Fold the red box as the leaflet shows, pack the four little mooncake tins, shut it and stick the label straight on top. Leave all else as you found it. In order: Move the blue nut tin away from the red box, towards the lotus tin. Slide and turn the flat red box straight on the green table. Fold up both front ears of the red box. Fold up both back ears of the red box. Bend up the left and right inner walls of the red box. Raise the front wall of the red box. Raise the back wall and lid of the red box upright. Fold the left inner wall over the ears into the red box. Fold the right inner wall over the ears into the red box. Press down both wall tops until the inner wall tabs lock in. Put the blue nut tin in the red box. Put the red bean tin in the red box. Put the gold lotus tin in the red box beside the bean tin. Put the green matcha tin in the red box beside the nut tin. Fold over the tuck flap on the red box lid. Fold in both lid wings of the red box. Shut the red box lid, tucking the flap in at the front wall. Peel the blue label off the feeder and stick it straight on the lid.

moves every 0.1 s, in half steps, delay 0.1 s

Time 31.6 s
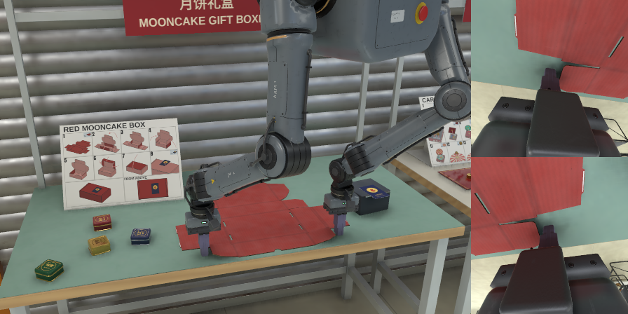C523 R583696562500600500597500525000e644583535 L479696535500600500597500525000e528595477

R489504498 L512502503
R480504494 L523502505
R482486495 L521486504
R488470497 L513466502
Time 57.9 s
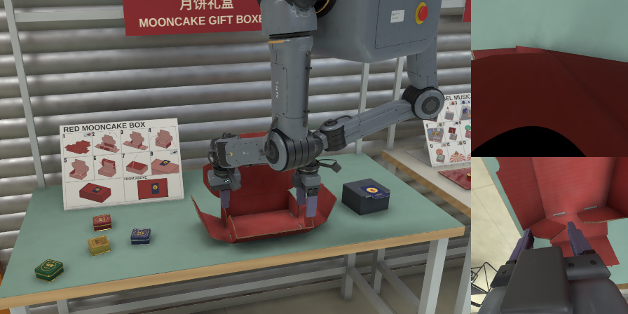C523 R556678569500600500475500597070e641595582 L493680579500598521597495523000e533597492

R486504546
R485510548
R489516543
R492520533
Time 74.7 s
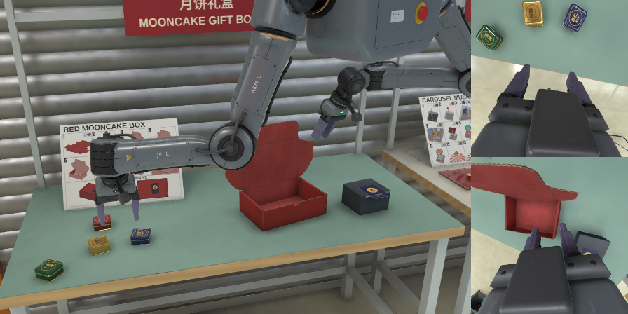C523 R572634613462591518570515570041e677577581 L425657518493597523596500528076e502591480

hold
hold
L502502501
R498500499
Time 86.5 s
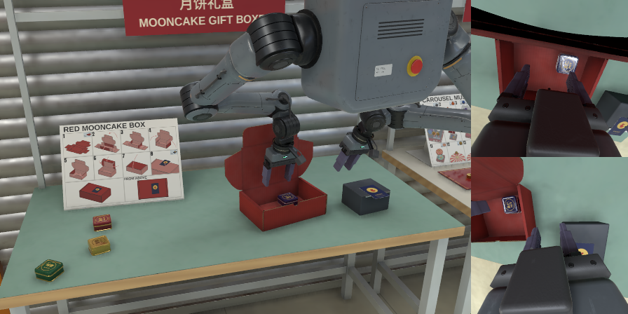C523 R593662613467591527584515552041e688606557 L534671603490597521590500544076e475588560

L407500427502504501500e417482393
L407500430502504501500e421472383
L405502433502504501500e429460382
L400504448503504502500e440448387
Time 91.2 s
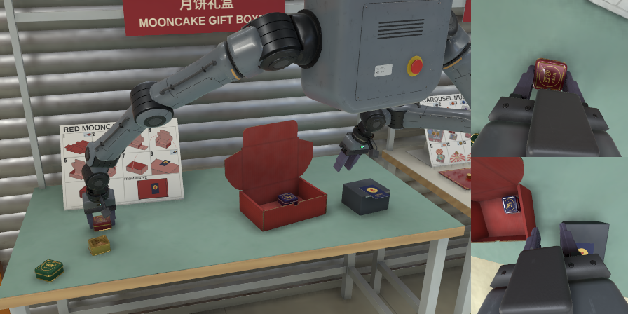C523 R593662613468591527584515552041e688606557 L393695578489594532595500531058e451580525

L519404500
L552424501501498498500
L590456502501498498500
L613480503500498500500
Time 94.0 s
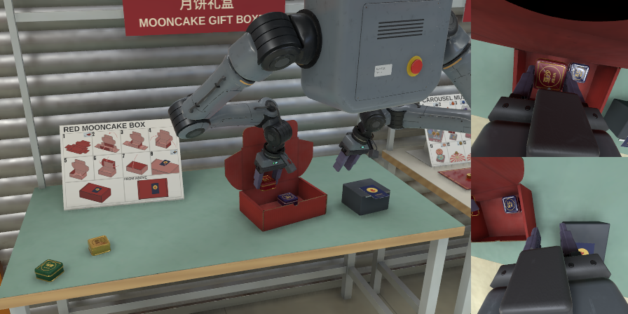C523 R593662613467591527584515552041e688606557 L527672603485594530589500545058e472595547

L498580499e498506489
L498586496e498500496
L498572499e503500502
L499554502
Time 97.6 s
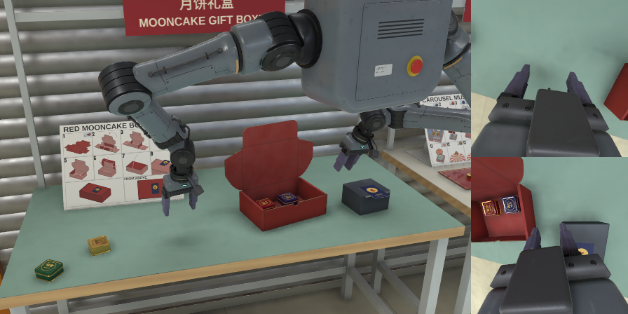C523 R593662613467591527584515552041e688606557 L455675562488596524588500547077e445561489

L387510464496498499500
L387510464e497488501
L387508464498500499500
L385508463498498499500
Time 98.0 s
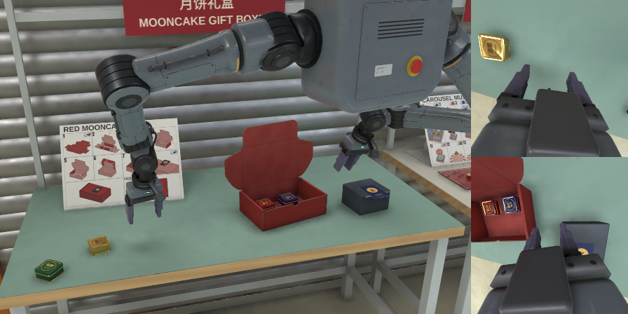C523 R593662613467591527584515552041e688606557 L429677554488597522588500548077e444557486

L385510463497498498500
L400522470
L420542476
L452542483497500501500
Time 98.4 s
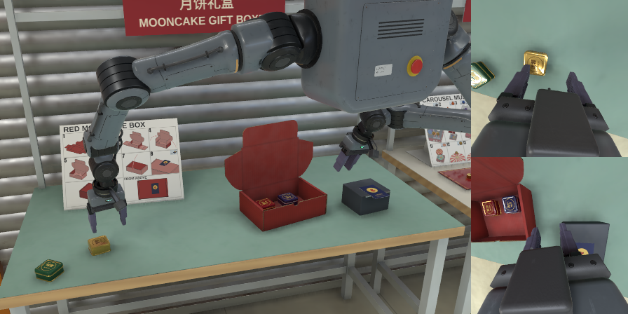C523 R593662613467591527584515552041e688606557 L405680547490597521588499548077e444559490

L479522491
hold
L500500500
hold
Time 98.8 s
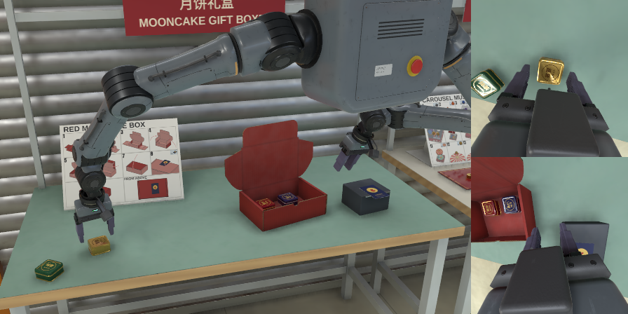C523 R593662613468591527584515552041e688606557 L398686544490598520588500548077e444564495

hold
L504522501500496500508
L507544500500494500500
L507544500
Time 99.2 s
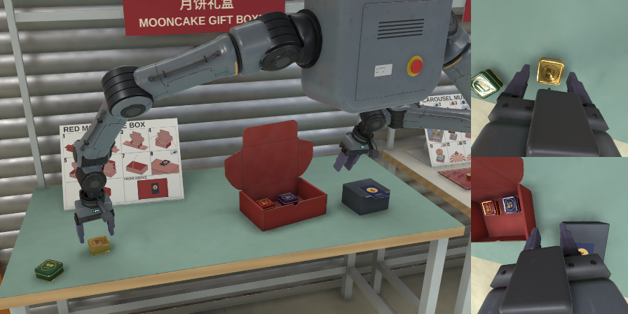C523 R593662613467591527584515552041e688606557 L398688544489598519587500549077e445566495

L503532499
L498518499
hold
hold
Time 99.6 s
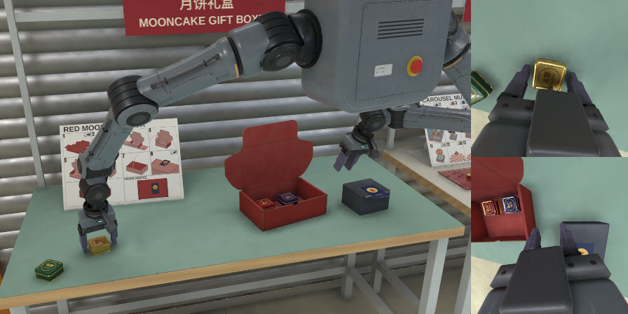C523 R593662613468591527584515552041e688606557 L399695544489598519586500550077e446571499

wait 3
L500500500500500500460
L500500500500500500460
L500500500500500500460
hold
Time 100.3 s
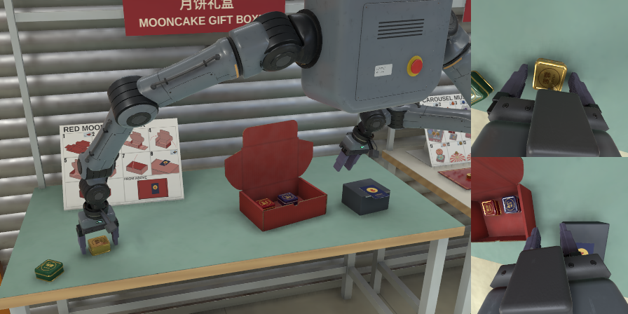C523 R593662613468591527584515552041e688606557 L399695544489598519586500550084e446571499

L500500500500500500460
L500500500500500500460
L500500500500500500490
L500500500500500500490
L500472500500500500490
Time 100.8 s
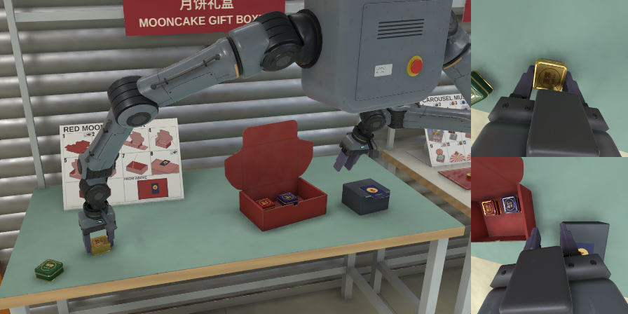C523 R593662613468591527584515552041e688606557 L399695544489598519586500550057e446571499

L502424501
L517406507
L548426515500502500500
L582456525
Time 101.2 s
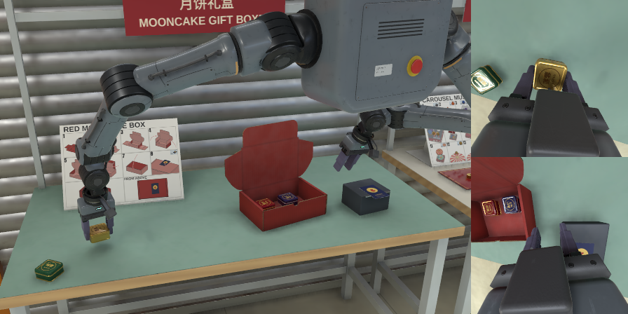C523 R593663613467591527584515552041e688606557 L401682545488597519586500550057e444562491

L603480532
L613490536501502498500e499486494
L615494537
L615492537
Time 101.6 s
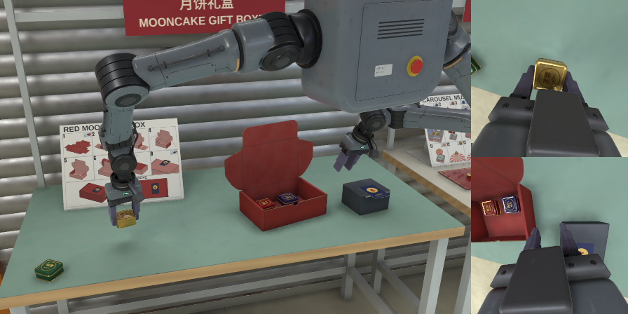C523 R593662613468591527584515552041e688606557 L422676551489597519587500549057e444556486

L617494534
L615494537500502500500
L613494539
L615492537
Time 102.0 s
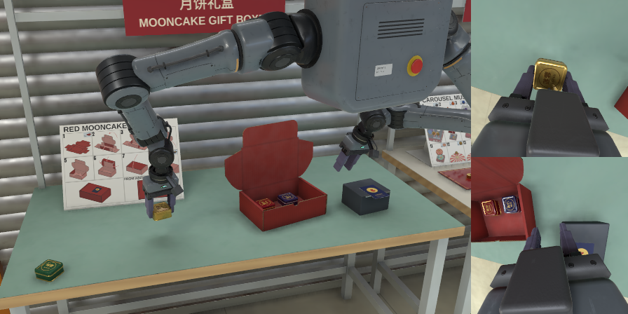C523 R593663613468591527584515552041e688605557 L448674560489597520587500549057e444558488

L616492535
L616494535500502500500e502540559
L615494537
L613492539
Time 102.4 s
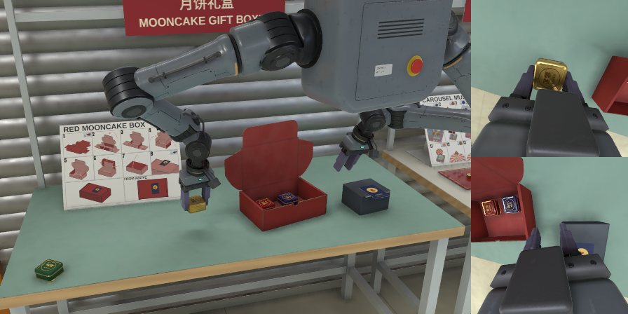C523 R593663613468591527584515552041e688605557 L473673568489597520588500548057e444566498

L616492535498502499500
L615494537
L613496539e543560605
L613498539e555556613
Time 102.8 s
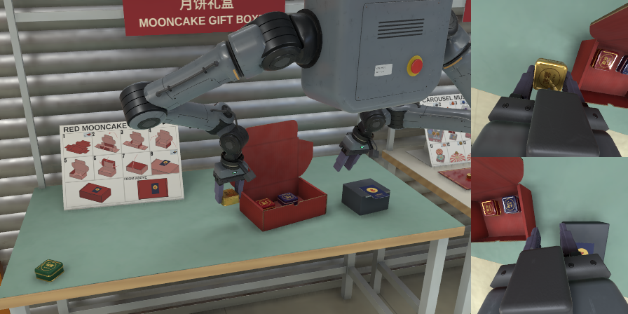C523 R593662613468591527584515552041e688605557 L499671576490597520588500547057e449580517

L613498539500502500500e568552614
L612502538e575534619
L605510538e585544589
L577510529500500500500e570548543
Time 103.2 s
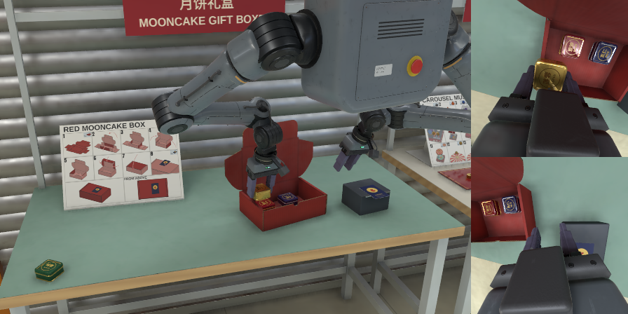C523 R593662613468591527584515551041e688606557 L524671584490597520589500546057e464590542

L537506510
hold
hold
L500500500
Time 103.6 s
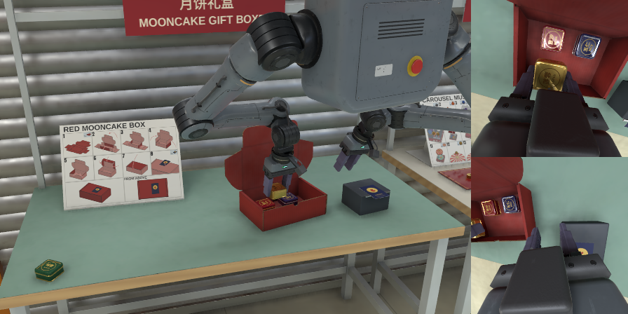C523 R593662613468591527584515552041e688606557 L534672588490597520589500546057e474596548

hold
L500506500
L498538499
L498572499
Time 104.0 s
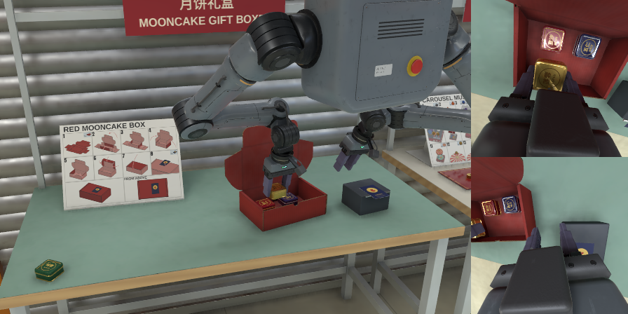C523 R593662613468591527584515552041e688606557 L534673588490597520589500546057e474596548

L499582497e498512477
L498574499e499506487
L499554502e502504494
L500538500e501502498
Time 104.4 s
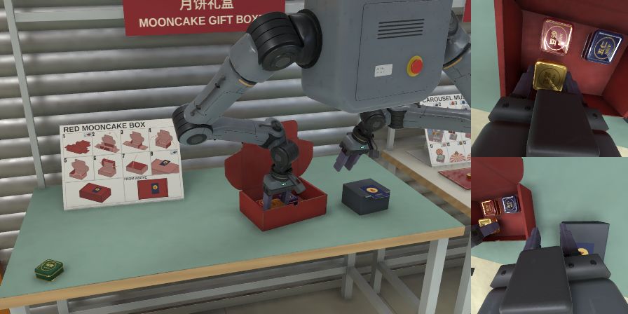C523 R593662613468591527584515552041e688606557 L534689588489597520589500546057e474599544

L500518500
L500504500
hold
L500500500
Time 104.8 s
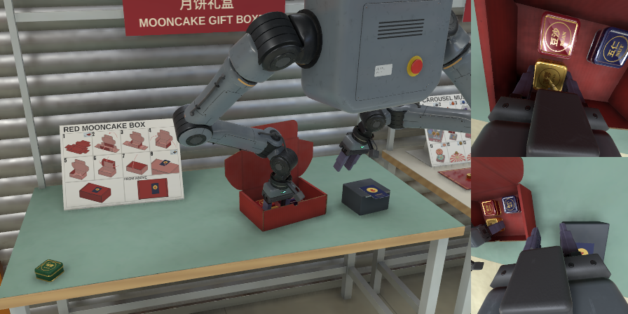C523 R593662613468591527584515552041e688606557 L534694588490597520589500546057e474600544

L500500500500498500519
hold
hold
hold
hold
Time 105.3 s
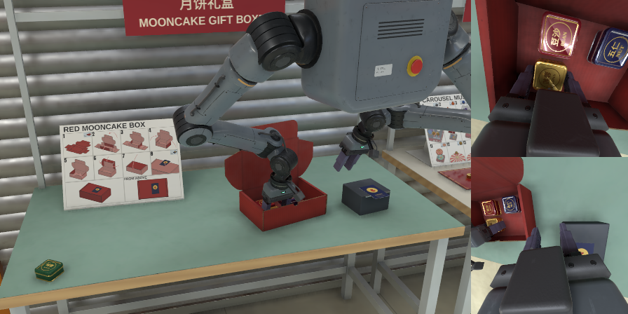C523 R593662613468591527584515552041e688606557 L534694588490597520589500546071e474600543

hold
L500492500
L502448501
L498402499e494492506
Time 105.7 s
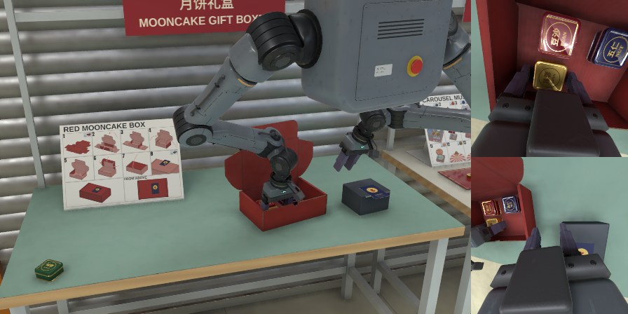C523 R593662613468591527584515552041e688606557 L534694588490597520589500546076e474600543

L483394493e486478515
L463414487502496501500e473470504
L430450468501490503500e452472464
L400482451499486504500
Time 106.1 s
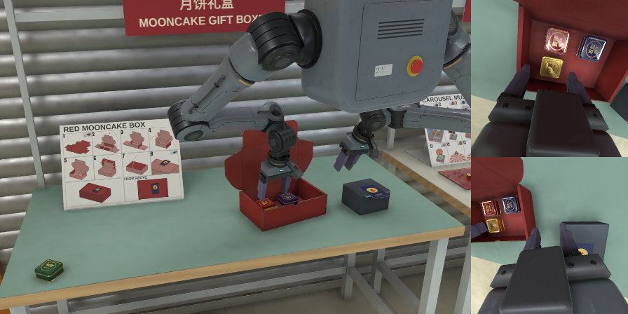C523 R593662613467591527584515552041e688606557 L530673587490597521588499547076e470596544

L386498444501486503500
L385502446502486501500
L387502447502486501500
L387504447501486503500e449430392
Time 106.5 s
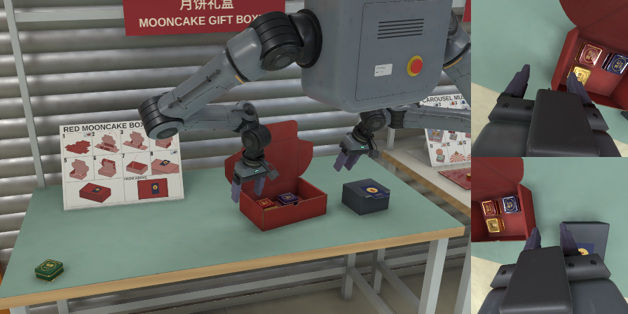C523 R593663613467591527584515552041e688605557 L507671576486597520583500556076e455587522

L387506447501486503500e461426400
L388508448502486501500e476430403
L388508448502484501500e483432412
L388508448503484502500
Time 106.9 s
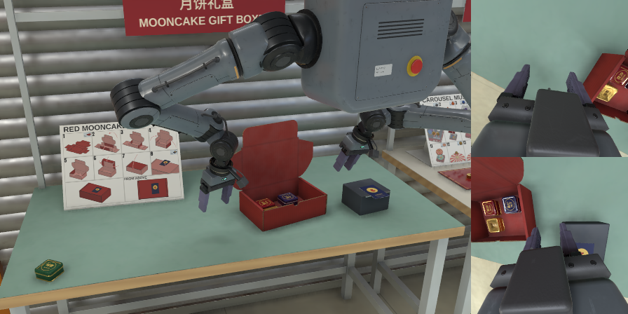C523 R593662613467591527584515552041e688606557 L482672564482597519576501565076e446571500

L385508449503486502500
L388508445502486501500
L389508446502486501500
L388508448502486501500
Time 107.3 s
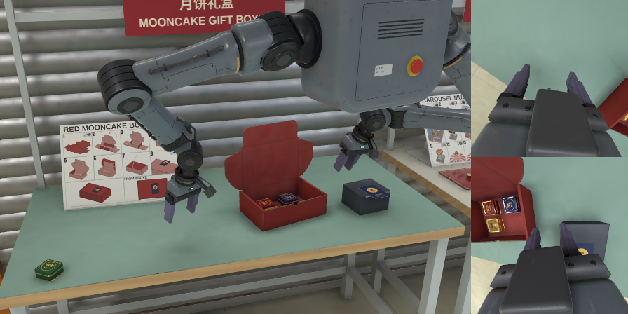C523 R593663613467591527584515552041e688606557 L456674552479596518568501573076e445558485

L388508448501486503500
L387506447502484504500
L387508447503484502500
L388508445502486501500
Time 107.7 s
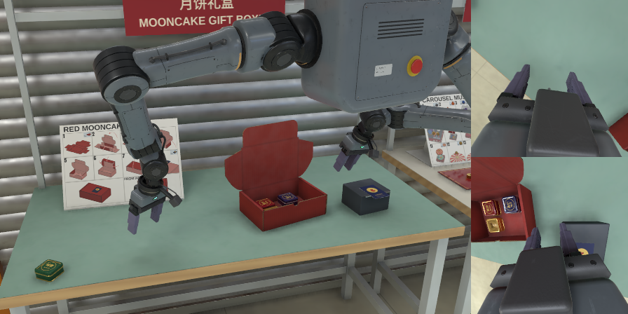C523 R593662613467591527584515552041e688606557 L431676540475595517559501581076e446552478

L388508448501486503500
L388508448501486503500
L388508448502486501500
L388506448503486502500
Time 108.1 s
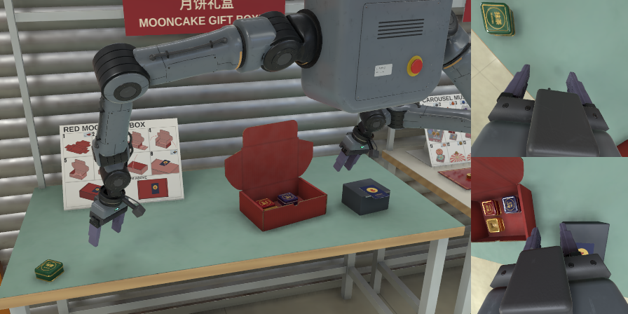C523 R593662613467591527584515552041e688606557 L406678528472595515550501587076e446551478

L389506446502484504500
L394512447501484503500
L409530457501488503500e496552546
L432544469501492503500
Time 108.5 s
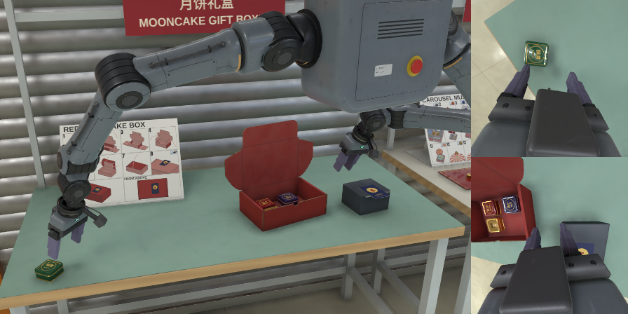C523 R593662613467591527584515552041e688606557 L382680516470594513540500592076e446557482

L464530486
hold
hold
hold
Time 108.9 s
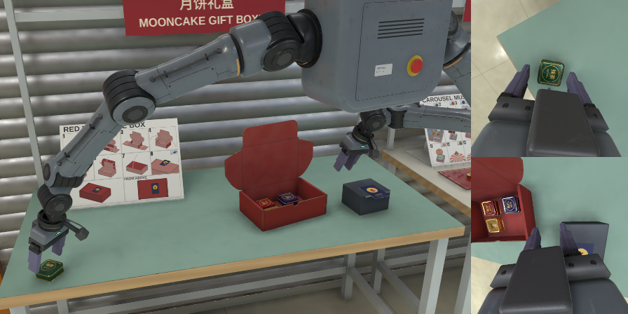C523 R593662613468591527584515552041e688605557 L372686512468594513537500593076e446566489

L505524503500494500508
L511546502500490500500
L512546503
L503532502
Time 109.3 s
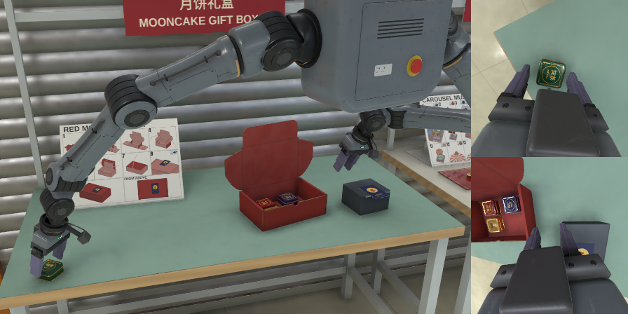C523 R593663613468591527584515552041e688605557 L373691512468594511533500594076e447570492

L498516499
hold
hold
hold
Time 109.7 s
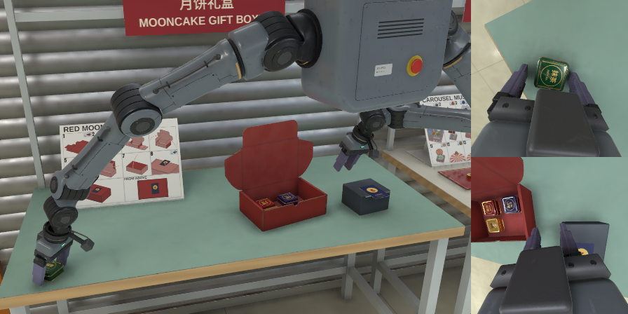C523 R593662613468591527584515552041e688605557 L374695512468594511532500595084e448575494

L499500502
hold
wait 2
L500500500500498500460
L500500500500498500460
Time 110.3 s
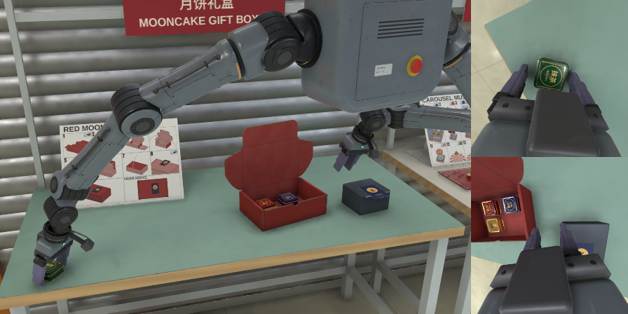C523 R593662613468591527584515552041e688605557 L374695512468594511532500595084e448575494

L500500500500500500460
hold
L500500500500500500460
L500500500500500500460
